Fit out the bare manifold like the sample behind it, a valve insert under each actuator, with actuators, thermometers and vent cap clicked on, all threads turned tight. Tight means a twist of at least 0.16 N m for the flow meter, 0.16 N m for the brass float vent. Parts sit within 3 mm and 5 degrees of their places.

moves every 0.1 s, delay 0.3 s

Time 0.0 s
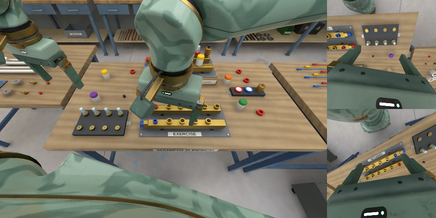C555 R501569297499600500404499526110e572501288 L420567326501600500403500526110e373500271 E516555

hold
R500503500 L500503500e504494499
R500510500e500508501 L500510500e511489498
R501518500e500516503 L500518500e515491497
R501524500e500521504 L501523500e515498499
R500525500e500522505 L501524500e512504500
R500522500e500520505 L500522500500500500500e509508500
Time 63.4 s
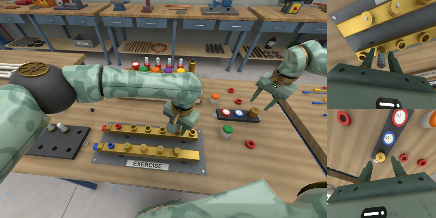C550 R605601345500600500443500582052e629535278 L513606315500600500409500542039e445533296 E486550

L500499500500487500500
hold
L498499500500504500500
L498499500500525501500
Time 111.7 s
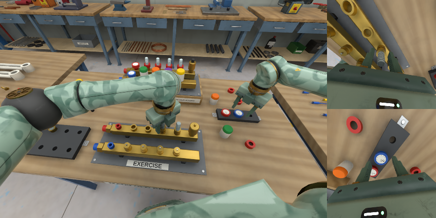C550 R590613345500600500563500423058e626545284 L498606317500600500566500575039e429548295 E486550

L499499499501444500500
L500500500501444499500
L500500500501445499500
L500499499501445500500e503486500
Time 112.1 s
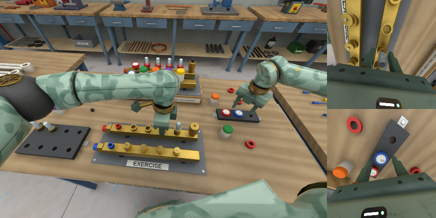C550 R590613345500600500563500423058e626544284 L498605317500600500489500599039e430540296 E486550

L500499499500444500500
L500500500501444499500
L499500500501444499500
L499499499501444500500
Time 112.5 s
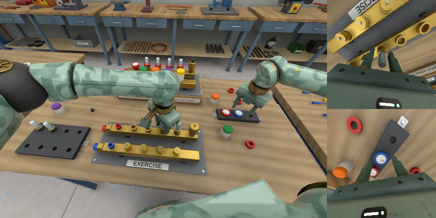C550 R590613345500600500563500423058e626545284 L498606317500600500420500560039e431534296 E486550

L499499499501444500500
L500499500501457500478
L500499500500479499500
hold
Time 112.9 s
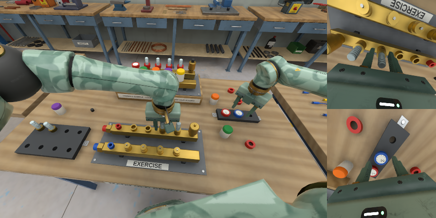C550 R590613345500600500563500423058e626545284 L498606317499600500402499482039e434526296 E486550

L500500500500500500500
L500500500500513500500
L500500500500537500500
L500500500499554500500
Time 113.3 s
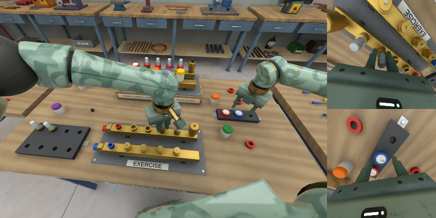C550 R590613345500600500563500423058e626545284 L498606317500600499407500464026e434524295 E486550

L500500500499560500500
L501500500499561501500
L501500500499561501500
L501500500499561501500
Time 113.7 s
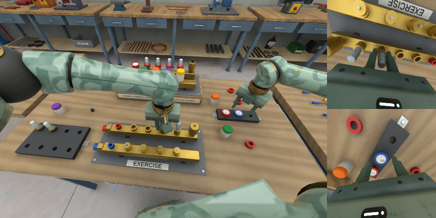C550 R590613345500600500563500423058e626545284 L498606317500600500405500530026e431531296 E486550

L501500499499561501500
L502500499499560500500
L502500499499560500500
L502499499499561500500
